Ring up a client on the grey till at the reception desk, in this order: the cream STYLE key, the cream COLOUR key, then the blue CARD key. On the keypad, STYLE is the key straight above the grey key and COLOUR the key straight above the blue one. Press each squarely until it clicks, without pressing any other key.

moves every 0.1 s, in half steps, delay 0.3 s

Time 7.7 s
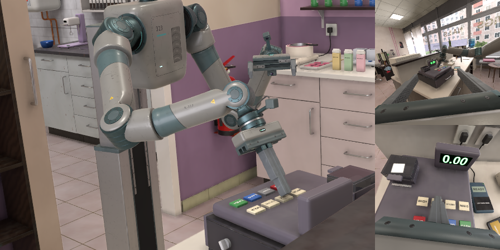C516 R547650578534582455420500440000e446614635 L562603726487507401401500513128e537664835

hold
R500488503
R498474501
R490462495
R479458489
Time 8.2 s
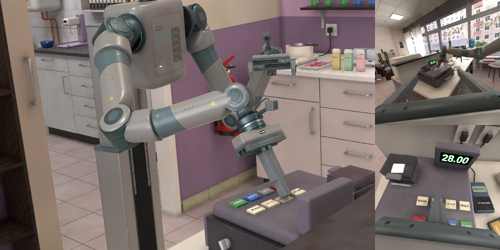C516 R547650578534582454420500440000e446614635 L562603726487507401401500513128e537664835

R465468478
R455484470
R457504469e473500497
R465518475
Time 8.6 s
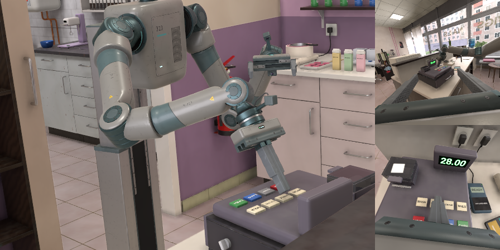C516 R545645576534582455420500440000e444611633 L562603726487507401401500513128e537664835

R478524487
R488526495
R496524501
R498520501
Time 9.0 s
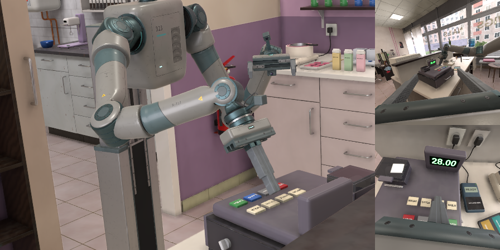C516 R539646571534582455420500440000e439612633 L562603725487507401401500513128e537664835

R500512503
hold
hold
hold
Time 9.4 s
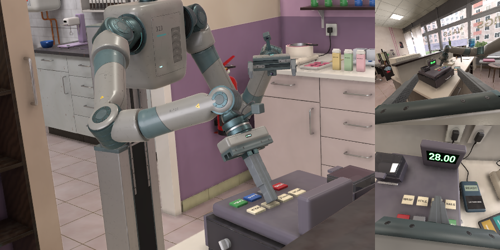C516 R538650571534582455420500440000e438613634 L562603726487507401401500513128e537664835

R500490503
R497474505
R489462515
R478458527
R466468546
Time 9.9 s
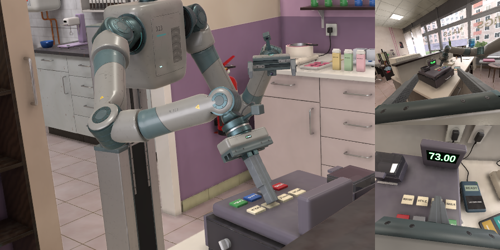C516 R538650571534582455420500440000e438612633 L562604726487507401401500513128e537664835

R457484560
R457502557
R464518547
R478526530
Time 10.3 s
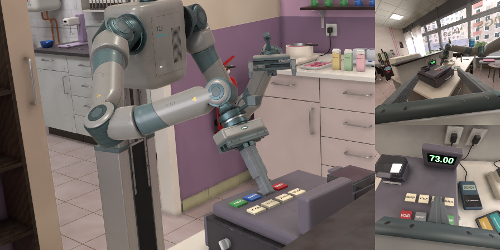C516 R533644577534582454420500440000e432611633 L562603726487507401401500513128e537664835

R489528515
R497524505
R498520504e505516509
R498512504e507514508
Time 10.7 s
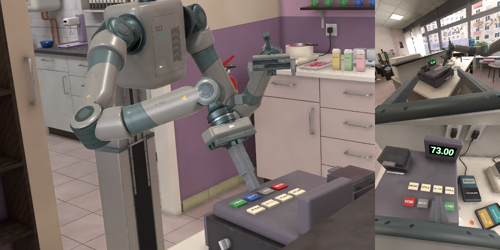C516 R529647582534582454420500440000e426612634 L562603726487507401401500513128e537664835

R498506504e507508505
hold
hold
hold
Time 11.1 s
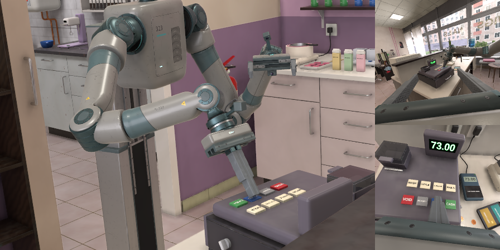C516 R529650582534582454420500440000e425614635 L562603726487507401401500513128e537664835

R498492504
R497478505501500502540
R495450510501500502540
R491422514500500500540
R486404523500500500540
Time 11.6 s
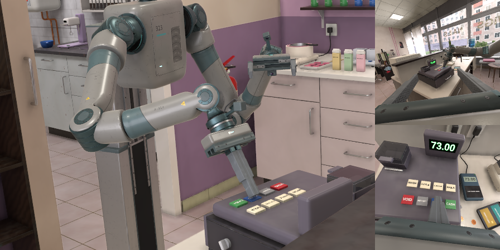C516 R528649582534582455420500440031e425613634 L562604725487507401401500513128e537664835

R478398533500500500540
R473406539500500500540
R472418538500500500532e491474489
R477440534
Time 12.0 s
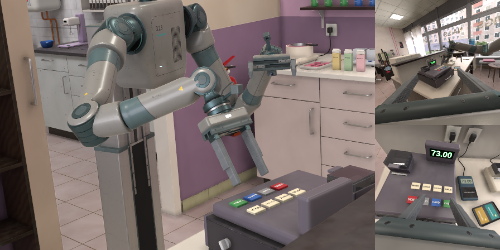C516 R527636585534582455420500440095e425608632 L562603726487507401401500513128e537664835

R483458526
R489476515
hold
hold
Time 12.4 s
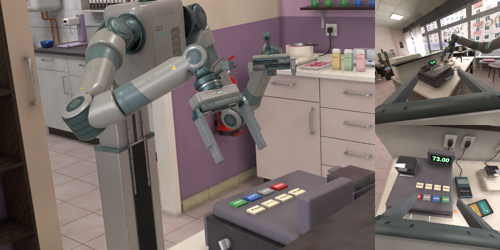C516 R522624591534582455420500440127e422603630 L562603726487507401401500513128e537664835

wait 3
R500498506
hold
hold
R501496504
hold
hold
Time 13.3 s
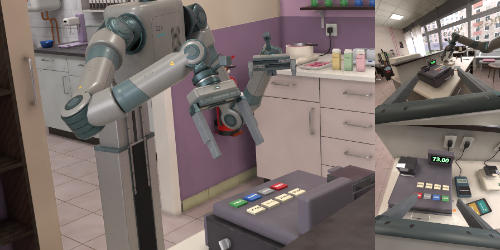C516 R522623592534582455420500440127e422603630 L562603726487507401401500513128e537664835

hold
hold
hold
hold
hold
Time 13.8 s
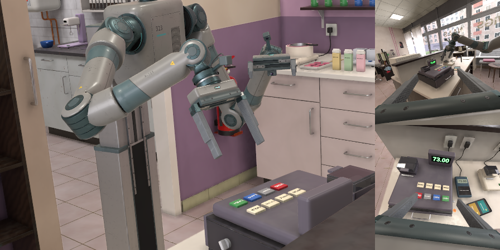C516 R522623592534582455420500440127e423603630 L562603726487507401401500513128e537664835

hold
hold
hold
hold
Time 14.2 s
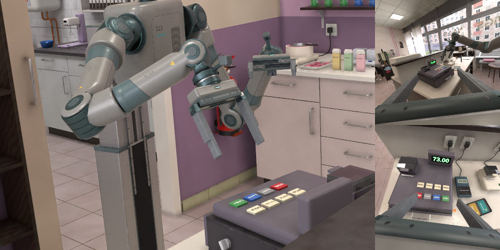C516 R522623592534582455420500440127e423603630 L562603726487507401401500513128e537664835

hold
hold
hold
hold
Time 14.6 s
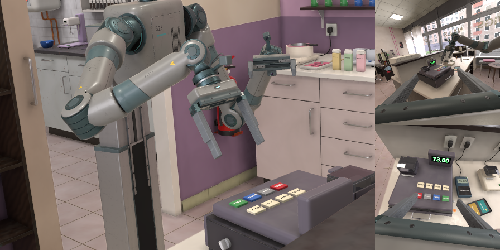C516 R522623592534582455420500440127e423603630 L562603726487507401401500513128e537664835

done
